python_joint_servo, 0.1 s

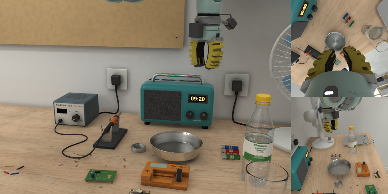R joints 64 5 32 26 69 -37 -13, 286 -315 265, 0 1 -100, -61 -79 -1, 21. Torso joints 935. Camera -524 -324 393, 94 20 -27, 21 -98 0
arm.servo_j([1.122, 0.081, 0.567, 0.456, 1.211, -0.642, -0.221])
arm.gripper.move(0.021)
torso.move(0.935)

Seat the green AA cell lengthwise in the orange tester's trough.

arm.servo_j([1.038, 0.087, 0.560, 0.413, 1.135, -0.625, -0.160])
arm.gripper.move(0.020)
